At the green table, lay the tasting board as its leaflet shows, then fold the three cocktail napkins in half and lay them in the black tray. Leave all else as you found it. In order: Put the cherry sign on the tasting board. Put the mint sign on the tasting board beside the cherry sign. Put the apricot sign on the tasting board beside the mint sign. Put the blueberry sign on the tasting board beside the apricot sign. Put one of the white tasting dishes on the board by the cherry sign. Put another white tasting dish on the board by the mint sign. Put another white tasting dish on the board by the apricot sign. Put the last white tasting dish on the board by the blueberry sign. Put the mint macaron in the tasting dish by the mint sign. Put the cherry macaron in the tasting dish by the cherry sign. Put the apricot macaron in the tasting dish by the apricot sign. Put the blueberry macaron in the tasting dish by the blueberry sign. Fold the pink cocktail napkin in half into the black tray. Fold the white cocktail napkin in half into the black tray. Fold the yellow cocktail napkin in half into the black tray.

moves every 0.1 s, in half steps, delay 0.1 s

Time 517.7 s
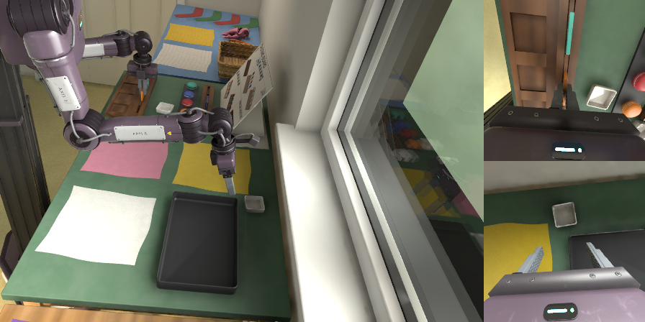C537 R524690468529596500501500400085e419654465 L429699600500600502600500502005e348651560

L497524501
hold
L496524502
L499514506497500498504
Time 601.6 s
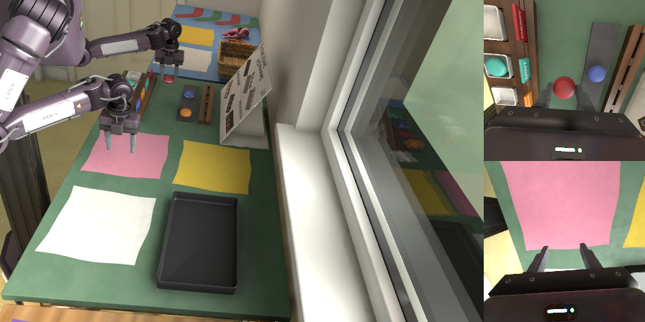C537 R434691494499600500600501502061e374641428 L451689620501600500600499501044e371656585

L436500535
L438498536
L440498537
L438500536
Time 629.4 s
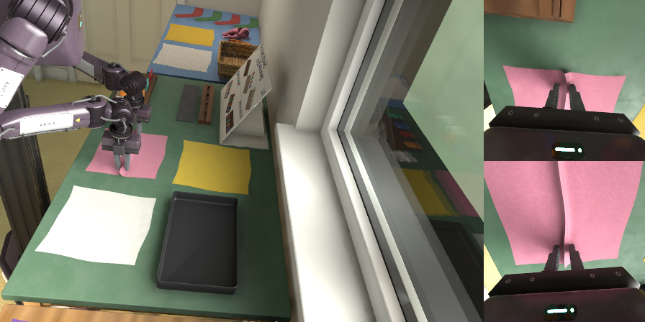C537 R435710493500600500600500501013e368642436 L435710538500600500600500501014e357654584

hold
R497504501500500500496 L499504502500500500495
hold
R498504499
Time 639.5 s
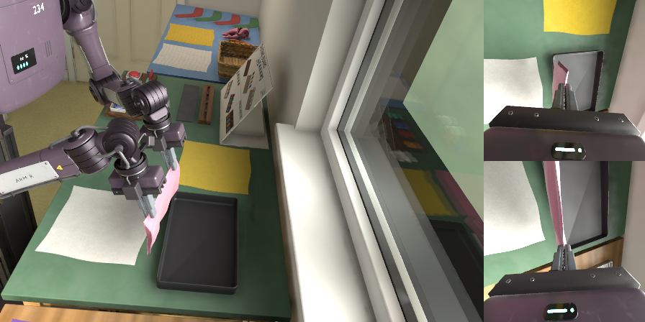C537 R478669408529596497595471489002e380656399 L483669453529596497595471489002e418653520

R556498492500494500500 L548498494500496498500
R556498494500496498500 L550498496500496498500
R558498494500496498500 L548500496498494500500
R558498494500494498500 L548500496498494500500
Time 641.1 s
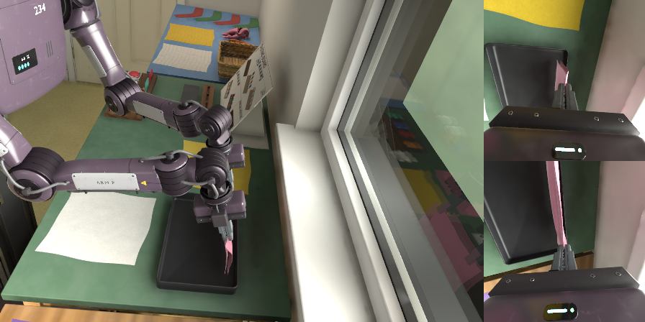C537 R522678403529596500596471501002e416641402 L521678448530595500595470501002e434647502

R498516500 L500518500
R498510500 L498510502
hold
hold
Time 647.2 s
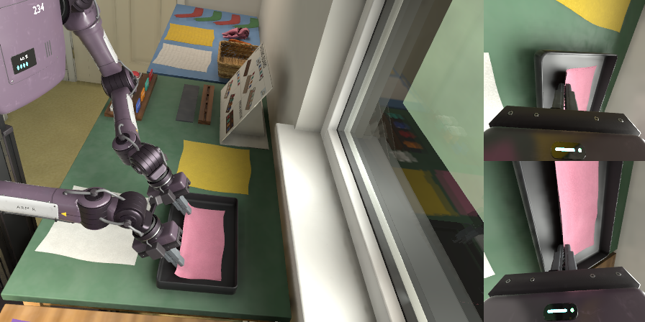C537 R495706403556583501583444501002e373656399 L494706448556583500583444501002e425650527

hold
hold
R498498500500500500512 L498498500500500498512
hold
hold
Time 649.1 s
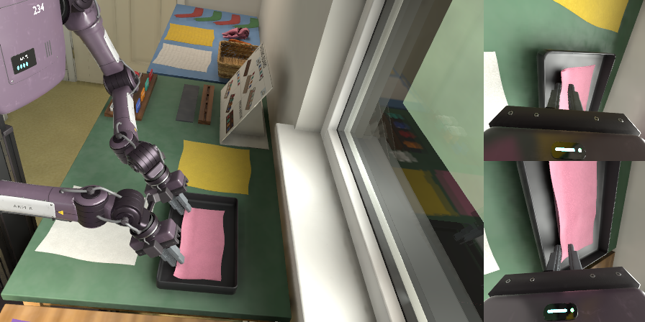C537 R493704403556583501583444501014e371656399 L492704448557582500582443501014e427649528

R484478502 L484478498
R482476500500500500503 L482478500502500502503
R480476500500500502500 L482476502500500504500
R482478500498500506506 L482476500500500506506
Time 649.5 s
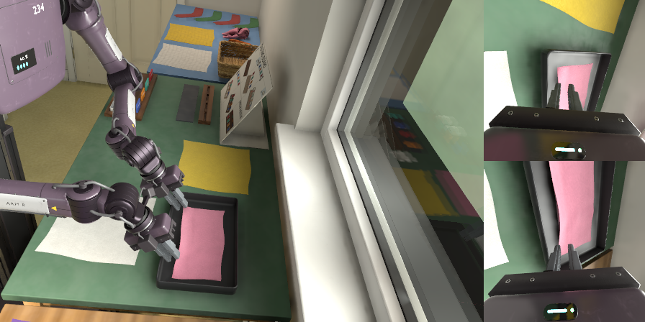C537 R490699403556583501583444501014e368656399 L489699448556583501583444501014e430648530

R482478500498500508500 L480476500500500506500
R482476500500500506503 L482476500500500506500
R482478500500500506500 L484478500500500506500
R484480500500500506500 L484480500500500506504
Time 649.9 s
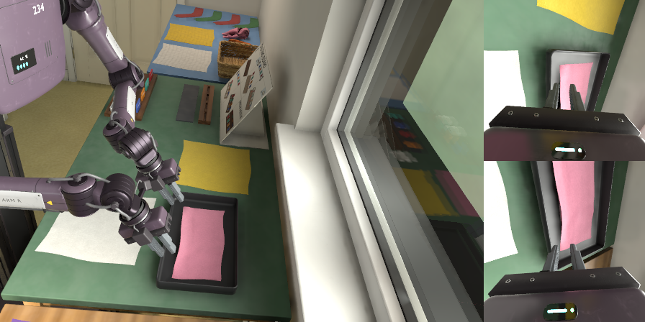C537 R485694403552585500585448501022e367656399 L485694448552585500585448501020e430647531

R488482500500500506500 L484482500500500506500
R488484500500500504503 L488486500
R492488502500500502500 L492488500500500502500
R494492502500500502500 L492490500
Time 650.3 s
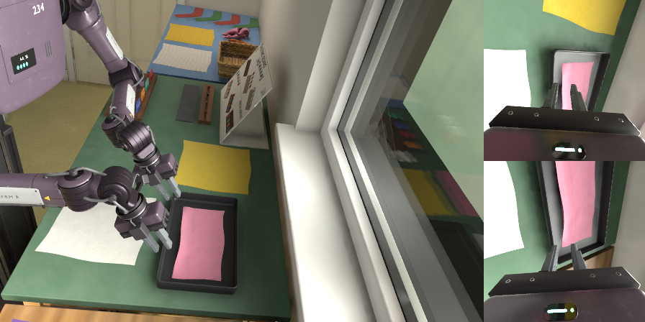C537 R483690403549587500587451501025e366656400 L483690448549587500587451501024e430647531

R496494500 L494494500500500502500
hold
hold
hold
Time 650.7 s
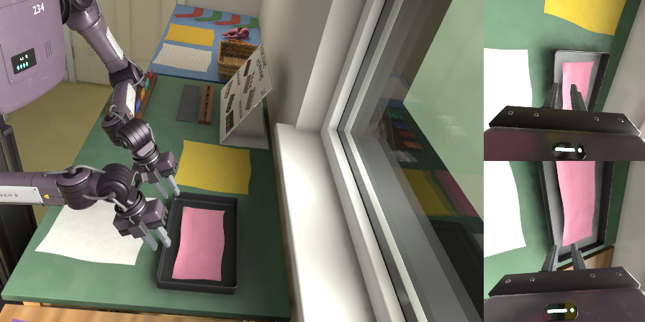C537 R482690403548588500588452501025e367656401 L482689448548588500588452501024e430647531

R488498502500500504503 L490500502500500502503
R476498504500500506505 L478500504500500506507
R468500506500502510500 L470498506500500510500
R462500508500502512510 L464498506500500512511
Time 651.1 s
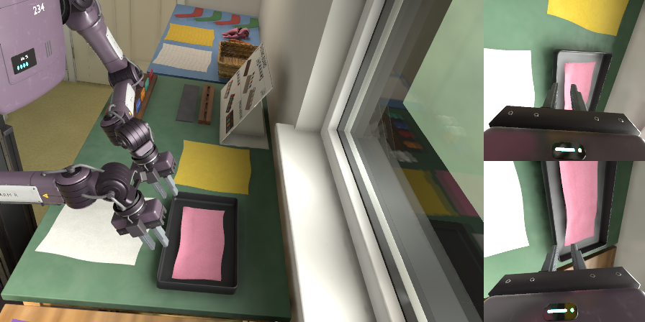C537 R480690403546589500589454501025e366656401 L480690448546589500589454501024e429647531

R454500510500502514500 L456500508500502514500
R448500510500502518505 L450500510500502516506
R444500510500502520500 L446500512500502520500
R440500512500502520506 L444500512500502520505
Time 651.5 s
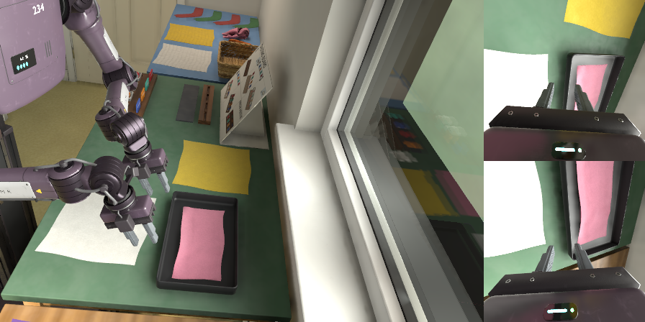C537 R469690405534594500594466500040e361656401 L469690450534594499594466500041e422650532

R438500512500502520500 L442500510502502520500e476506500
R438500512500502520505 L442500510502502520506e478506498
R440500512500502520500 L442500510500502520500e472508500
R440500512500502522506e486498500 L442500512500502520505
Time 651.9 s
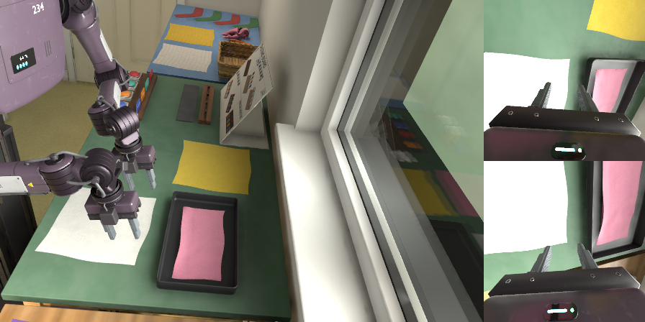C537 R458690407522598499598478498051e358655401 L459690452521598500598479498052e417651533

R442500512502502522500e488498502 L446500512502502520500
R446502510502502520503e488498504 L448502510502502520503
R452506508500502516500e486496504 L452506508500502516500
R456512508500500512500e480494502 L458512508500500512500
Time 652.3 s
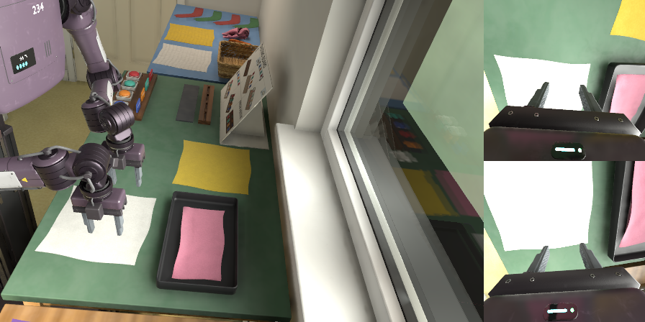C537 R445690410506600500600494497060e354655401 L447690455506600500600494497060e411652533

R458526506500500508500 L462526506500500508500
R464540502 L464540502
R474548500 L474548500
R486548500 L486548500
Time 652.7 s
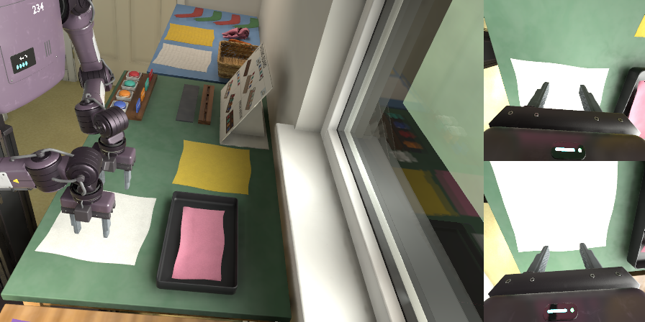C537 R436697411500600500600500496060e346652400 L438697456500600500600500496060e402653534

R494544500 L494544502
R498538500 L496536502
R498528500 L498528500
R498520500 L498520500
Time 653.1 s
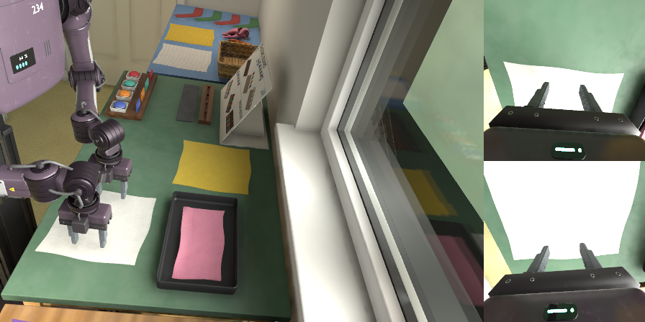C537 R435706411500600500600500496060e345652400 L437706456499600500600500496060e397653533

R498514502 L498514500
R498508502 L498510502
R500506500 L500506500
R498506500 L500506500
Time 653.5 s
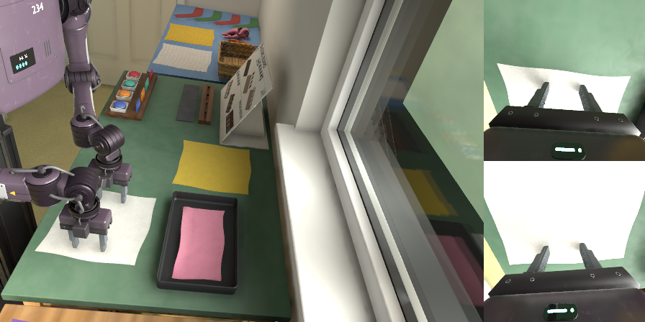C537 R435709411500600500600500496060e345652400 L436709456500600500600500496060e394654531

R498504500
hold
hold
R498504500500500500492 L498504500500500500493
hold
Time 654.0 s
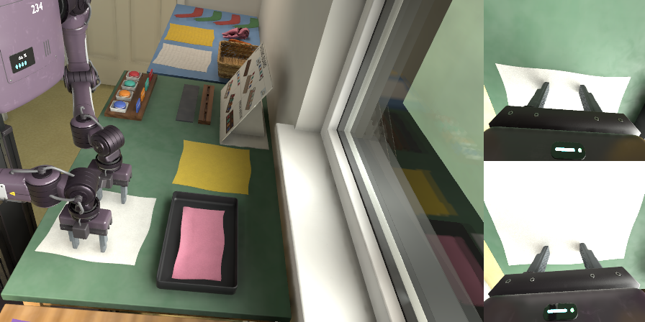C537 R435710411500600500600500496060e345652400 L437710456500600500600500497060e394654531

hold
hold
hold
hold
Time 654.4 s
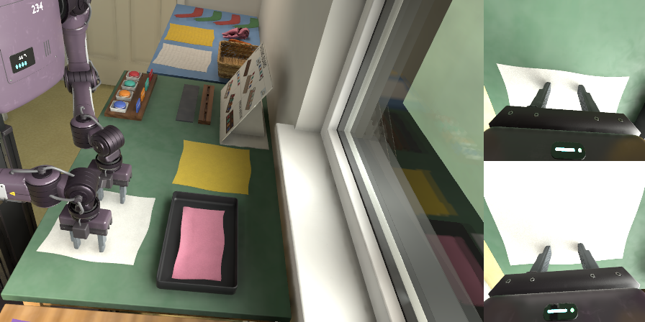C537 R435710411500600500600500496053e345652400 L437710456500600500600500497053e394654531

R498504500500500500496 L498504500500500500495
hold
hold
hold
R498504500500500500493 L498504502500500500494
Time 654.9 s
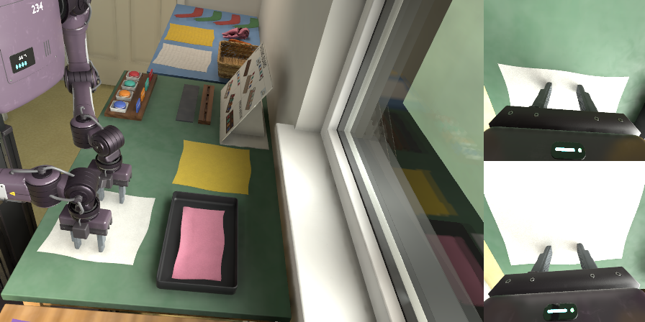C537 R435710411500600500600500496050e345652400 L437710456500600500600500497049e394654531

hold
hold
hold
R498504500500500500495 L498504500500500500494
hold
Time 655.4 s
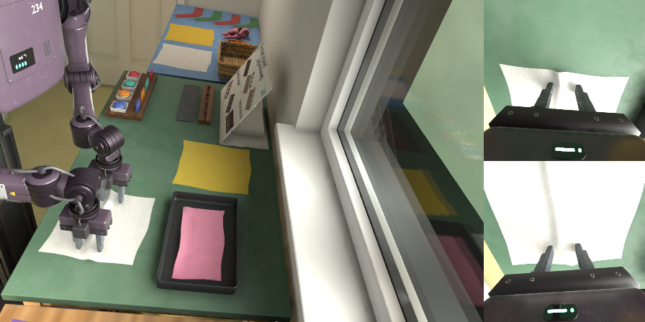C537 R435710411500600500600500496039e345652400 L437710456500600500600500497038e394654531

hold
hold
R498504500500500500494 L498504502500500500495
hold
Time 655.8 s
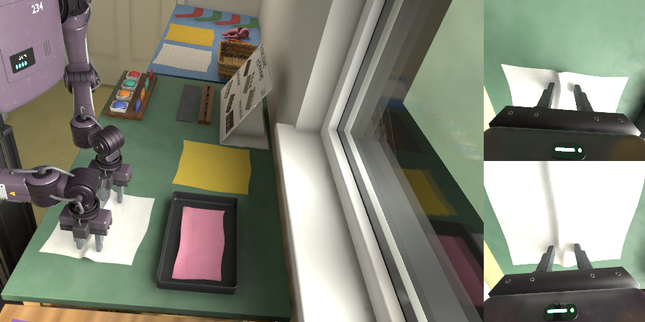C537 R435710411500600500600500496034e345652400 L437710456500600500600500497034e394654531

hold
hold
R498504500500500500495 L498504502500500500494
hold
hold
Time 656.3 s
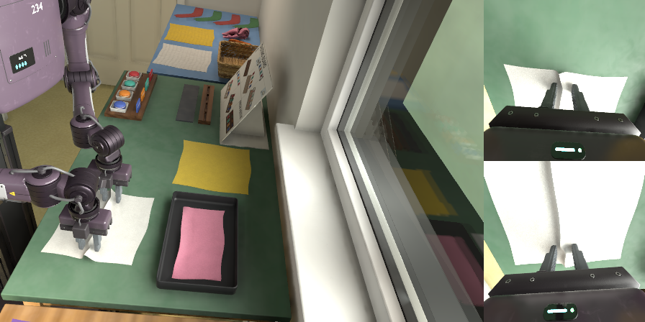C537 R435710411500600500600500496029e345652400 L437710456500600500600500497028e394654531

hold
R498504500500500500494 L498504502500500500495
hold
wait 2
R498504500500500500494 L498504500502502500494
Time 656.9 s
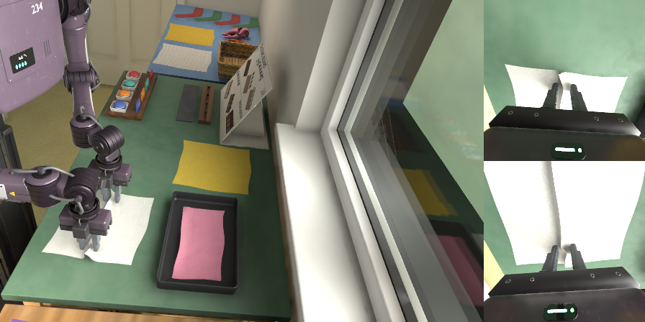C537 R435710411500600500600500496024e345652400 L437710456500600499600500497024e394654531

hold
L500504502500500500500
hold
R500504500500500500495 L500504502500500500494
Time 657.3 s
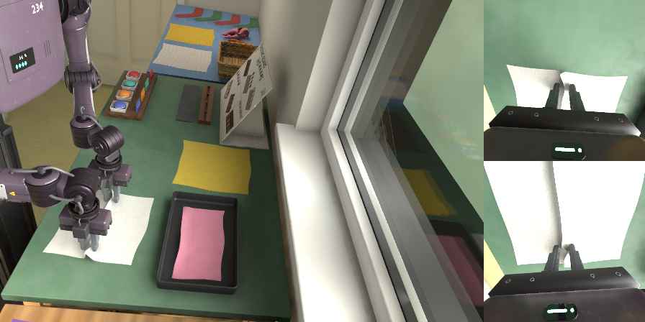C537 R435710411500600500600500496018e345652400 L437710456500600500600500496018e395654531

hold
hold
hold
R498504500500500500495 L498504502500500500496
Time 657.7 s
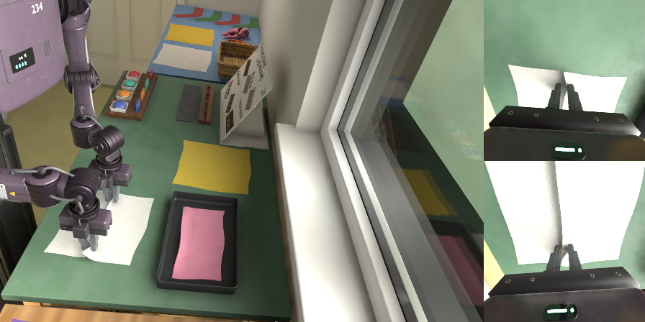C537 R435710411500600500600500496014e345652400 L437710456500600500600500496013e394654531

hold
hold
hold
R498504500500500500497 L498504502500500500497
hold
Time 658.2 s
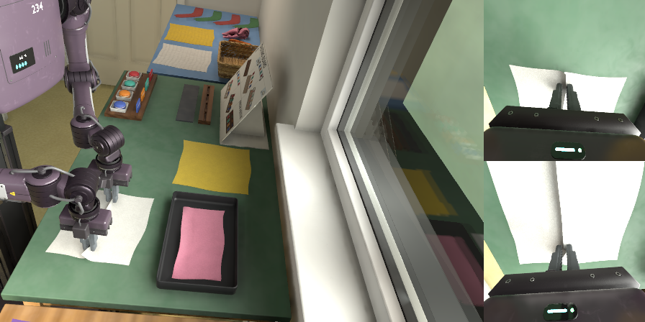C537 R435710411500600500600500496009e345652400 L437710456500600500600500496009e394654531

R498504500500500500497 L498504500500500500497
hold
hold
hold
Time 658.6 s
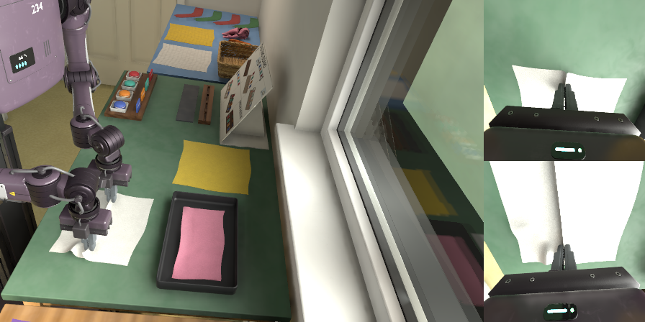C537 R435710411500600500600500496002e345652400 L436710456500600500600500496002e394654531

hold
L500504502
hold
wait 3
R498496500 L500496502
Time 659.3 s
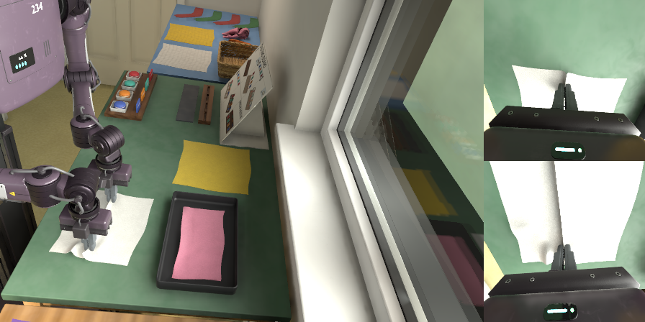C537 R435710411500600500600500496002e345652400 L437710456500600500600500496002e394654531

R498486500 L500486502
R500474500 L500474500
R500466500500500498500 L500466500500500498500
R500462500 L498462502
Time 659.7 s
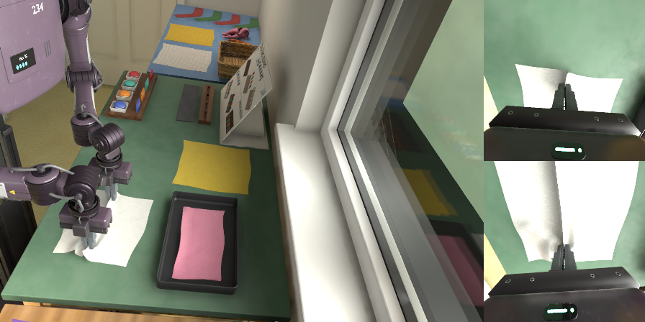C537 R435707411500600500600500496002e345652401 L437707456500600500600500496002e396654532

R500456500 L498456502
R500450500498500498500 L500450500500500498500e544494510
R502448500 L502448500
R504448500500500498500 L504448500
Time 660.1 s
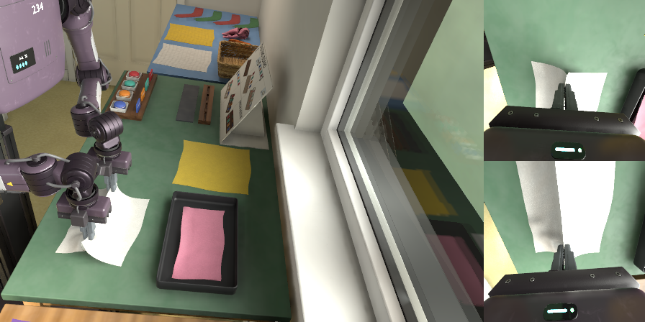C537 R435696411502600500600498496002e346652400 L437696456502600499600498496002e406652536

R506450500 L506450500
R512452500500500498500 L514452500500500496500
R522454498500500496500 L522454498500500494500
R530458496500500492500 L528458498500500492500
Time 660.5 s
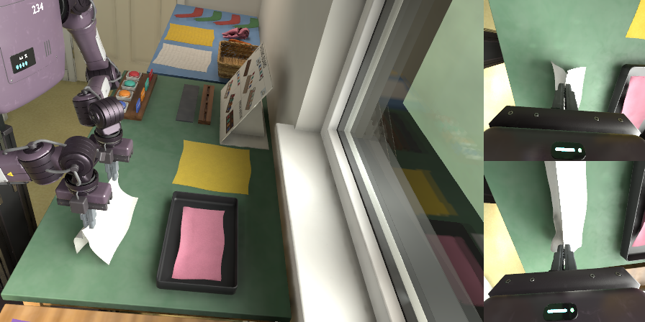C537 R437686411503600500600497496002e348653402 L439686456503600499600497496002e411651536

R536464496498500488500 L534464496500498488500
R540470496498498488500 L540470496500498488500
R544474494500498488500 L542474494500500488500
R546476494500500488500 L544476494500500488500
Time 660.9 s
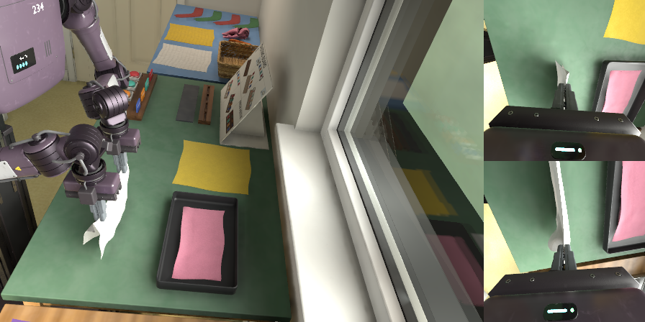C537 R445678410510599499599490497002e355655402 L447678455511599499599489497002e418650535

R546474494500500486500 L544476496500498488500e532492492
R544474496500498486500 L544474496500498488500
R544476496498498488500 L542474496500500488500
R546478494498500488500 L542476494500500488500
